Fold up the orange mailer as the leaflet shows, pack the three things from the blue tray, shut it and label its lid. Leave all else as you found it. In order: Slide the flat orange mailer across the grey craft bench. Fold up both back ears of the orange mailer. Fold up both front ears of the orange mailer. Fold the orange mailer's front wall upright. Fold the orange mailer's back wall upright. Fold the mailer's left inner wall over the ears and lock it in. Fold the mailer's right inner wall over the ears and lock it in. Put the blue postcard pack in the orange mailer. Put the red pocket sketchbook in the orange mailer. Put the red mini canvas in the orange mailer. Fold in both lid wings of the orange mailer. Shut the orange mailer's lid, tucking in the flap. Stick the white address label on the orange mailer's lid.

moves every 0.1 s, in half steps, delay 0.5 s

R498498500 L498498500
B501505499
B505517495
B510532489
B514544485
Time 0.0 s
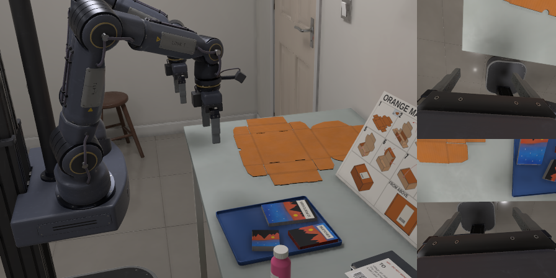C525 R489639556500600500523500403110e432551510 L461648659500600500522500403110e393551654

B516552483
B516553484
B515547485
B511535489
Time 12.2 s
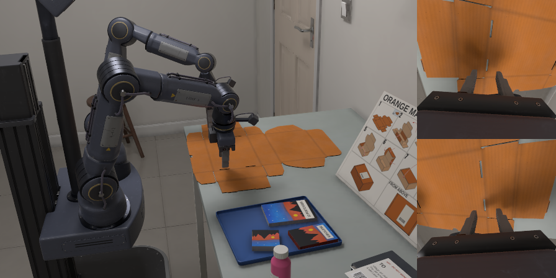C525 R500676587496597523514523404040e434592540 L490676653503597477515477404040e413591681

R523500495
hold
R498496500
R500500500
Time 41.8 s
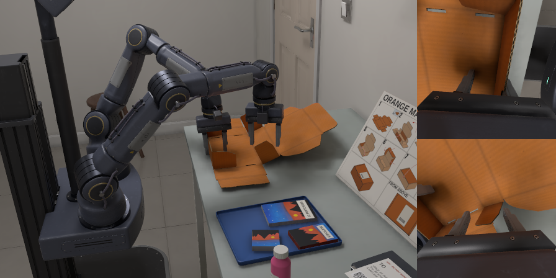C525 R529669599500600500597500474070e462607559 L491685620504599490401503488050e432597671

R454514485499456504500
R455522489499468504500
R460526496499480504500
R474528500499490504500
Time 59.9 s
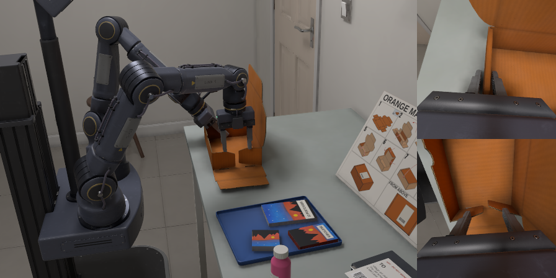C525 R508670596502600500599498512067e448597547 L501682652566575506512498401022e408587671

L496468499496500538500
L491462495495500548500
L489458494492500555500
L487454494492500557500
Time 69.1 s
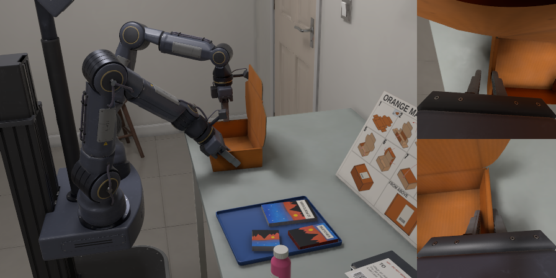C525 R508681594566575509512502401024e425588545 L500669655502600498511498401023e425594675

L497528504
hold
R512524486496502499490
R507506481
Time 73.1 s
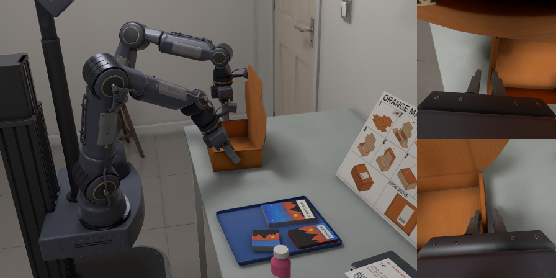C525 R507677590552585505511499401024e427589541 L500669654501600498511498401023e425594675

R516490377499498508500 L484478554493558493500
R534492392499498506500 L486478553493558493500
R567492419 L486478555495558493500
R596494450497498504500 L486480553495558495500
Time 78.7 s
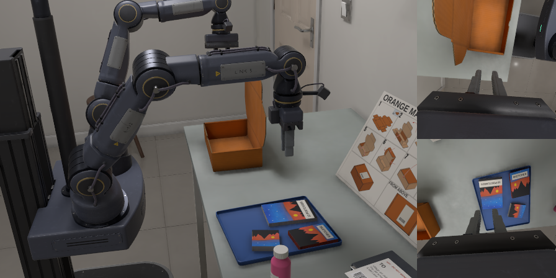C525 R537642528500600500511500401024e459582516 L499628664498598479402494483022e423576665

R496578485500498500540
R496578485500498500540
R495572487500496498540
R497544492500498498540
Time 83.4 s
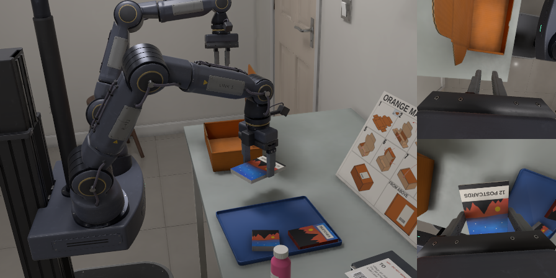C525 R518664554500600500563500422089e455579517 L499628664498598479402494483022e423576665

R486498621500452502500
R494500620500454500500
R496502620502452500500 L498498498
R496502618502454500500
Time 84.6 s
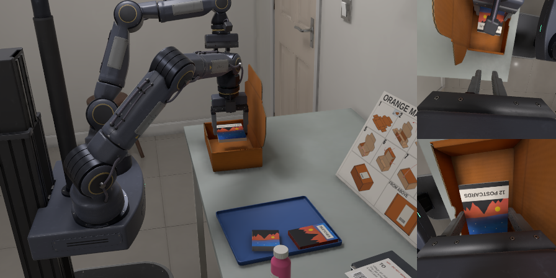C525 R503669620500600499599500510089e466590552 L499628664498598479402495483022e423576665

hold
hold
hold
hold
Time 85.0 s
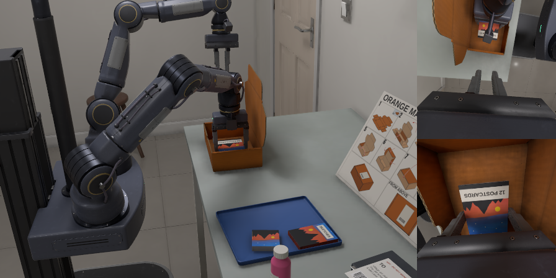C525 R503683621499600500599501512089e471596555 L499628664498598479402494483022e423576665

R498496496
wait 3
R498500500500500500513
hold
R500498498
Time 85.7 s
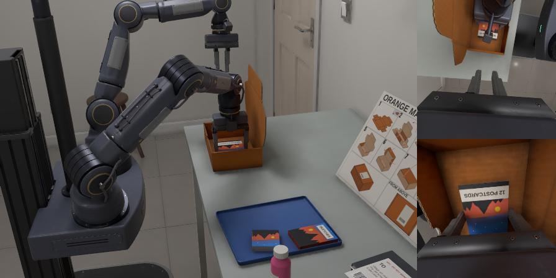C525 R503684621500600500599500511089e471597555 L499628664498598479402494483022e423576665

hold
hold
hold
R498470498
R498418498
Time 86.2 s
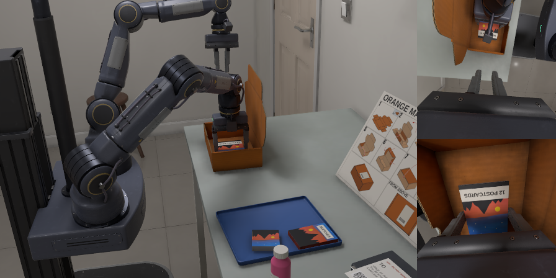C525 R503684621499600500599501511089e471597555 L499628664498598479402494483022e423576665

R498388480500506500500
R498398445500518500500
R500432409500530500500
R501466383500540500500
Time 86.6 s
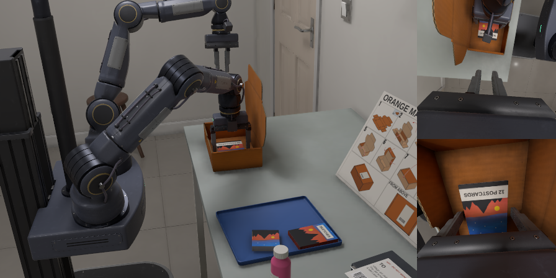C525 R503684621499600500599501511102e471597555 L499628664498598479402494483022e423576665

R501488369500546500500
R501494365500548500500
R509496370500546500500
R521498370500544502500
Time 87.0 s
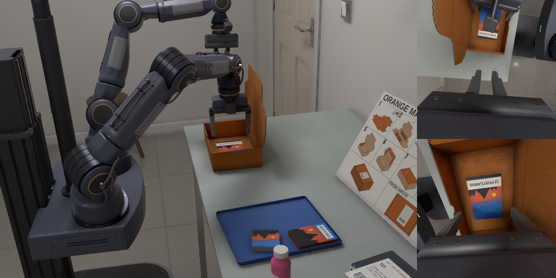C525 R503665616500600500600500506102e466589549 L499628664498598479402494483022e423576665

R537502373500540502500
R553506375498538500500
R558508382498536500500
R562508382498538500500
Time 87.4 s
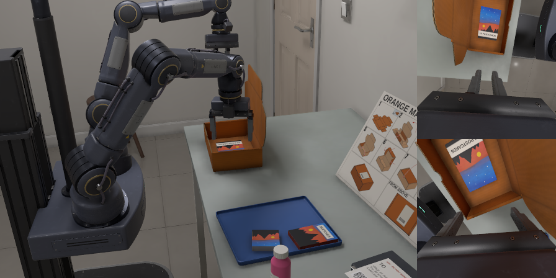C525 R504661590500600501597500474102e458580531 L499628664498598479402494483022e423576665

R562508384500536500500
R562510384500534500500
R562510380500536500500
R560508384498536498500
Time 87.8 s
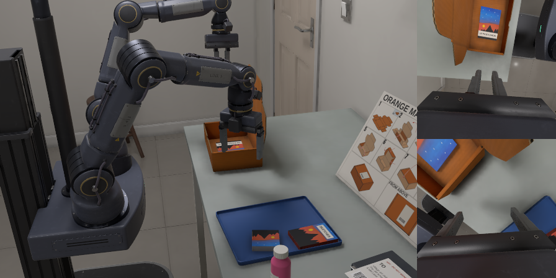C525 R510661567500600501586501449102e452577519 L499628664498598479402494483022e423576665

R560508384498536498500
R561508386500536500500
R561510386500536500500
R562510384498536498500
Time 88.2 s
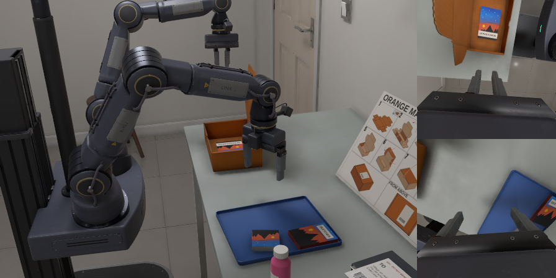C525 R525663539499600501567501426102e455580513 L499628664498598479402495483022e423576665

R547506409498528498500
R523502454
R505498491500504500500
hold
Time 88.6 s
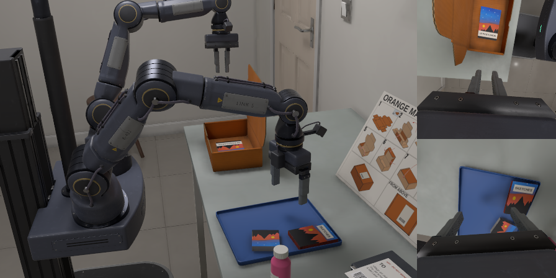C525 R538665514499600501545501411102e463588508 L499628664498598479402495483022e423576665

hold
hold
hold
hold
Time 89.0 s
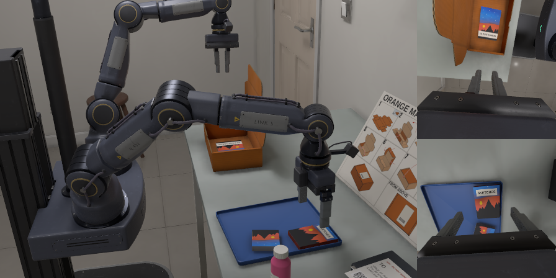C525 R548667496500600500527501404102e471597505 L500628664498598479402494483022e423576665

R498498504
hold
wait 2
R500524500500500498495
R500552498
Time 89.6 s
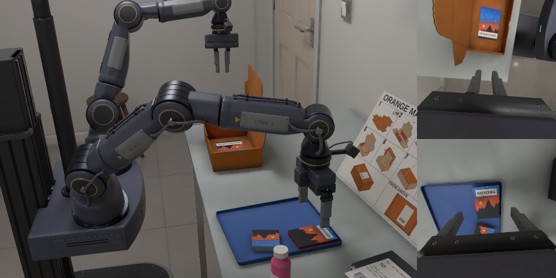C525 R548667496499600500527501404102e471598505 L499628664498598479402494483022e423576665

R500562498
R500558500
R500542502
R498524502498500500495
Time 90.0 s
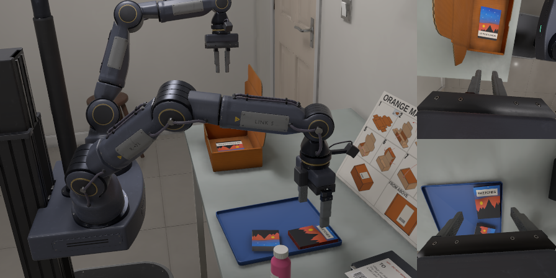C525 R548667497499600500527501404102e471597505 L499628664498598479402494483022e423576665

R495510507e500504496
R494504515500500500495
R494498517
R494500517
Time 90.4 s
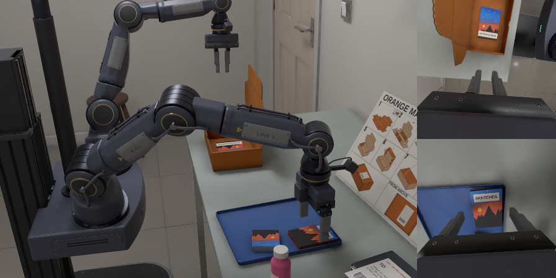C525 R548679497500600501527501404097e473600504 L499628664498598479402494483022e423576665

R495504511
R497508506
hold
R498502500500500500497
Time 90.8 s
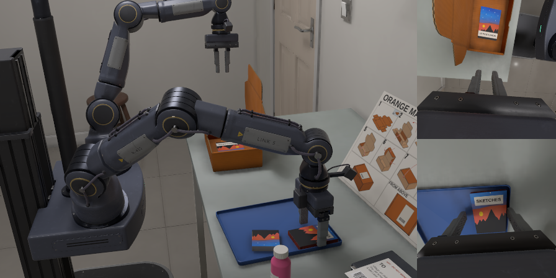C525 R548682498500600500527500404087e473601503 L499628664498598479402494483022e423576665

hold
hold
hold
hold
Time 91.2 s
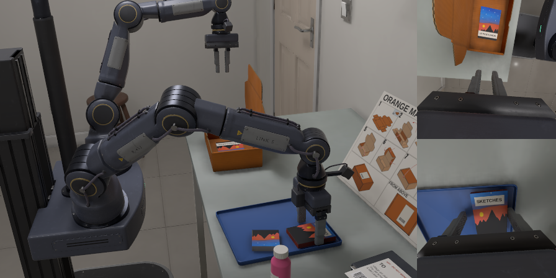C525 R547683501500600500527500404087e473600504 L499628664498598479402494483022e423576665

hold
hold
R498498500500500498495
hold
R498498500500500500495
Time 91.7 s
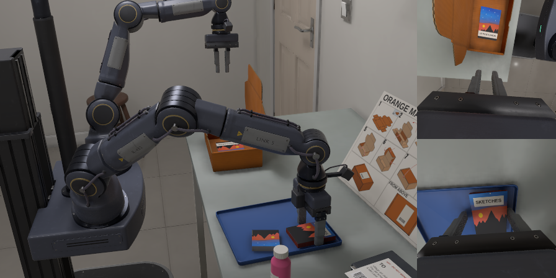C525 R547684501500600500527500404084e473600504 L499628664498598479402494483022e423576665

hold
R500498500500500500495
hold
R498498502500500500495
hold
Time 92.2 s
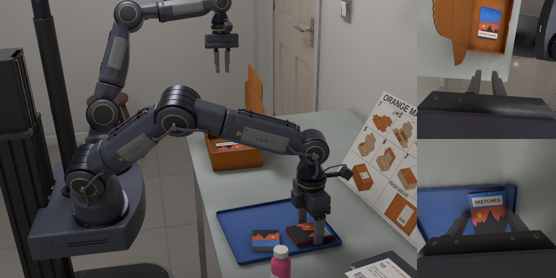C525 R547684501500600500527500404079e472600504 L499628664498598479402494483022e423576665

R498498500
hold
R496472504500498500500
R490424513500496500500
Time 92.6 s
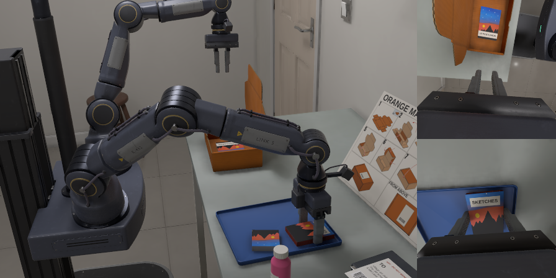C525 R548684501500600500527500404070e473600504 L499628664498598479402494483022e423576665

R477406540500488498500
R457434576500476500500
R442466600500468500500
R437480610500464500500
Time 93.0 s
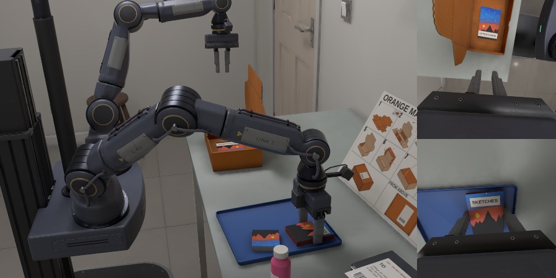C525 R547684501500600500527500404070e473600504 L499628664498598479402494483022e423576665

R435484611500464500500
R435484611500462502500
R437484610502464502500
R437484611502464500500
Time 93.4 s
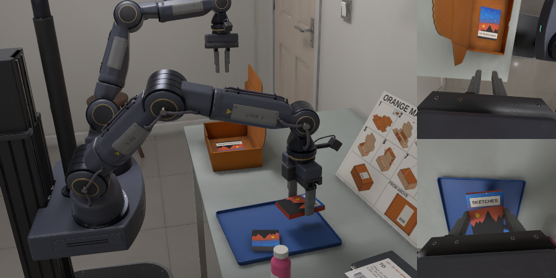C525 R543669509501600500535500406070e466592507 L499628664498598479402494483022e423576665

R437484610500464500500
R437484611500462500500
R437484610500464500500
R437484611502464500500
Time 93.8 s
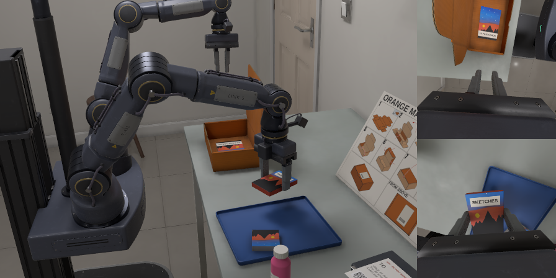C525 R528666535500600500562500421070e458583511 L499628664498598479402494483022e423576665

R445486612502462500500
R456490616500460500500
R474494620500458500500
R486498623500456502500
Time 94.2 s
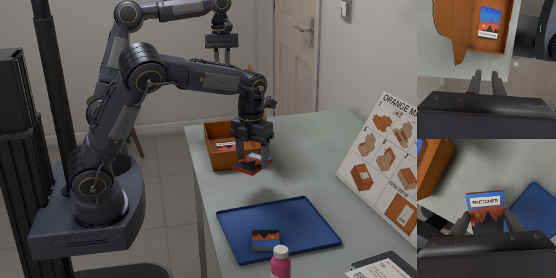C525 R515663558501600500580499440070e453578516 L499628664498598479402494483022e423576665

R493498628502454500500
R495500628502456500500
R495516614500460498500
R496544600500464498500
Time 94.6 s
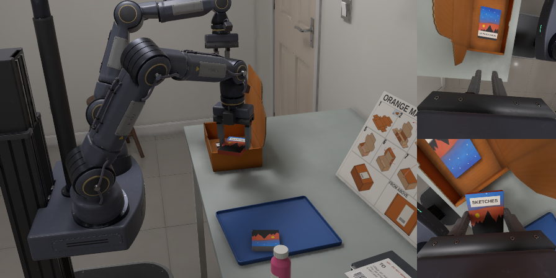C525 R505660583501600500594499465070e454578525 L499628664498598479402494483022e423576665

R498568566502476498500
R499582530502490500500
R500574502
R501552494
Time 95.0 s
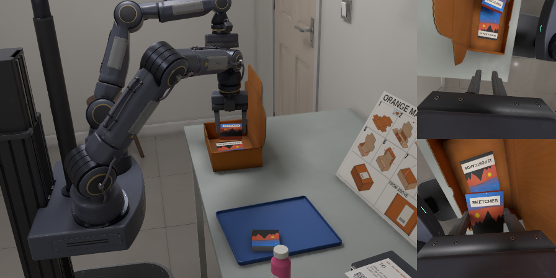C525 R503661610499600500600501497070e462584541 L499628664498598479402495483022e423576665

R498528496
hold
hold
hold
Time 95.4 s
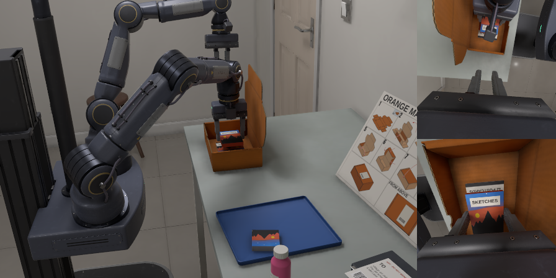C525 R503675622500600500599500512070e468593554 L499628664498598479402494483022e423576665

hold
hold
R500498496
hold
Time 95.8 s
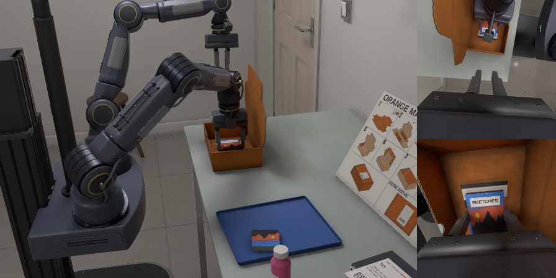C525 R503681621500600500599500511070e470595555 L499628664498598479402494483022e423576665

hold
hold
R498498498500500500532
hold
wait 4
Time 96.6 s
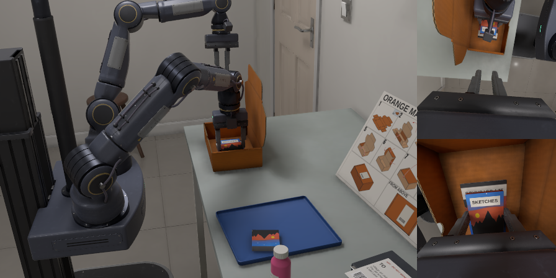C525 R503681621500600500599500511070e470595555 L499628664498598479402494483022e423576665

R498488498
R498442498
R497398490e482472478
R498402449
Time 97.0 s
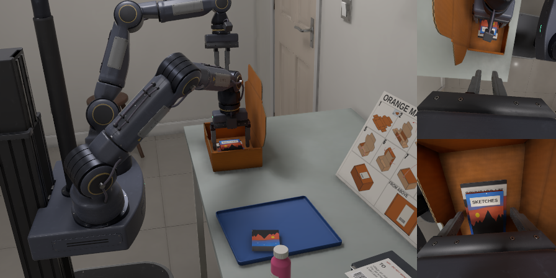C525 R503681621500600500599500511102e470595555 L499628664498598479402494483022e423576665

R501434403500504500500
R503466373500508500500
R501484365498508500500
R502494363498506500500
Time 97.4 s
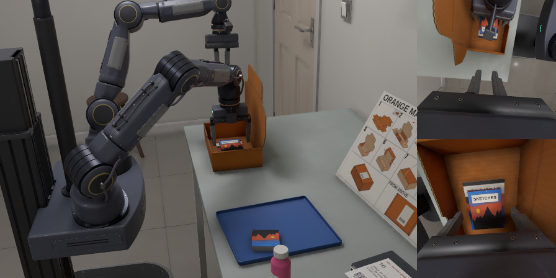C525 R503673621500600500599500511102e469593554 L499628664498598479402494483022e423576665

R504496364500506502500
R510498360500506502500
R516502365500506500500
R520506365500506500500
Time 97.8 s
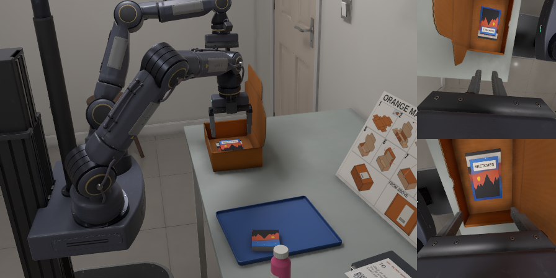C525 R504661600500600501600500508102e463584539 L499628664498598479402494483022e423576665

R520510363498508500500
R522510366498506500500
R522510364500506500500
R522508366500506500500
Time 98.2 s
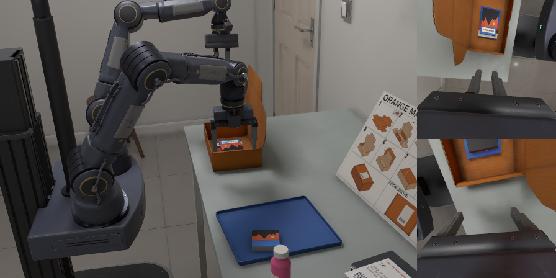C525 R506660572500600500600500504102e454578520 L499628664498598479402494483022e423576665

R524508366498506500500
R523510368498506500500
R521510368500506500500
R522510366500506500500
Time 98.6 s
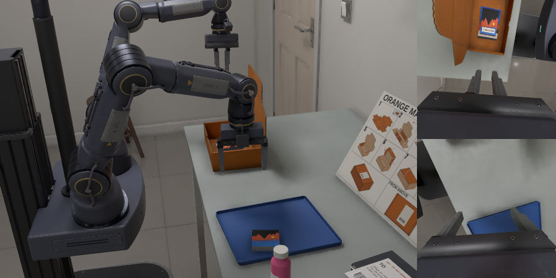C525 R510663543500600500600500499102e447577508 L499628664498598479402494483022e423576665

R520508376498506500500
R511504423
R503500474
hold
